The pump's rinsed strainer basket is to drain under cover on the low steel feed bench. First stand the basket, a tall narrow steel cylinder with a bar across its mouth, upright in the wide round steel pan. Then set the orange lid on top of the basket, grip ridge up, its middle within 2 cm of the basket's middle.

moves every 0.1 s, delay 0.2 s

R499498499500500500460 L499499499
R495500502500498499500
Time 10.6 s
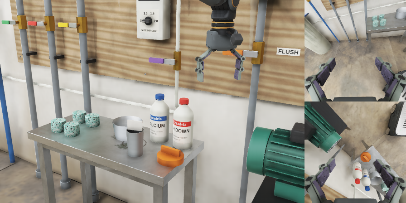C518 R550555470500600500402500479106e492477417 L286563460523556580589522459106e268502339

R487502506498495497500
R473506513496490494500
R459511519493483491500
R447515524491476488500 L499500499
R443516528490471485500
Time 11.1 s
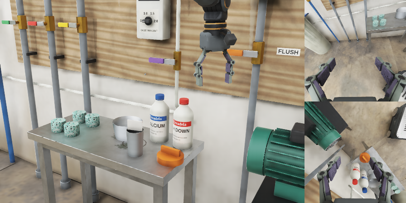C518 R543557474506600496405505469068e493475414 L286563460523556580589522459106e268502339

R442516530489468483500
R443515531488466482500
R443514532488465481500
R444513532487464480500
R444514532487464479500
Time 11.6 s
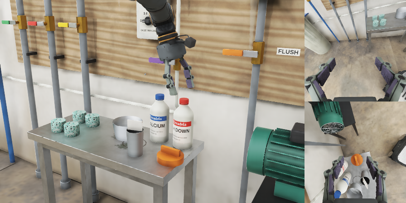C518 R519565486534593489432516428066e486492415 L286563460523556580589522459106e268502339

R443514532487464479500
R442514532487465480500
R442515532487466481500
R442515531488468482500
R443516531489470483500
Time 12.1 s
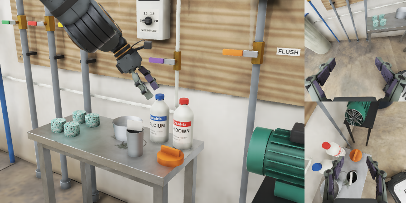C518 R495571500563577499482513402066e461517420 L286563460523556580589522459106e268502339

R449514527491476486500
R460511521493482490500
R474507513496489494500
R488504506
hold
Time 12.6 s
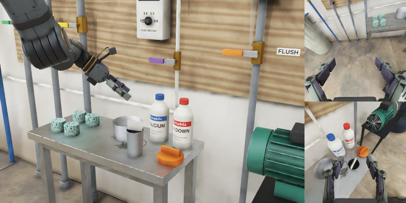C518 R474577511575565513516500401066e439524424 L285563460523556580589522459106e268502339

hold
hold
hold
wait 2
R501499498
hold
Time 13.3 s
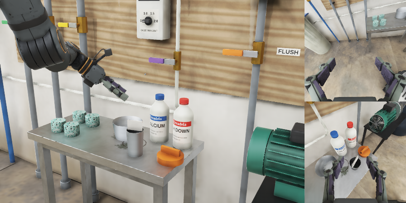C518 R474577512575564514518500402066e438524424 L286563460523556580589522459106e268502339

R501499498
hold
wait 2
R500504499e500505501 L500504499e501506500
R500513499e500514501 L500513499e501515500
R500523499e499522501 L500523499e503525500
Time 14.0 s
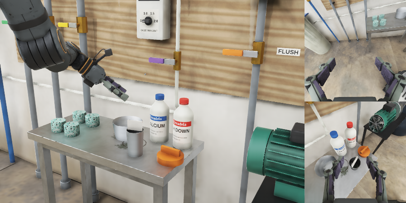C518 R474577511575564514518500402066e438525424 L286563460523556580589522459106e268502339

R501530499e499526502 L501530499e506532500
R501531500e499527502 L501531499e506533500
R501529499e499527501 L501529499e504531500
R500526499e499527501 L500526499e501528501
R500522499e500526500 L500522499e497524501
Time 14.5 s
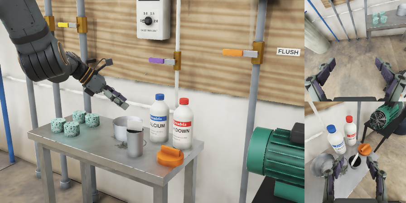C518 R474588511575564514518500402066e438535424 L286574460523556580589522459106e270514338

R500516499e501524499 L500516499e493517501
hold
hold
hold
hold
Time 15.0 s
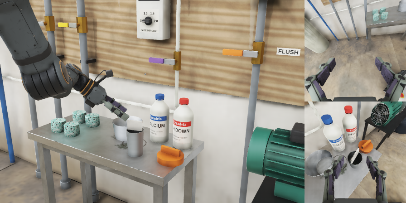C518 R474596511575564514518500402066e438543424 L286582460523556580589522459106e268521339

hold
hold
R505505500
R510510501
R518517502
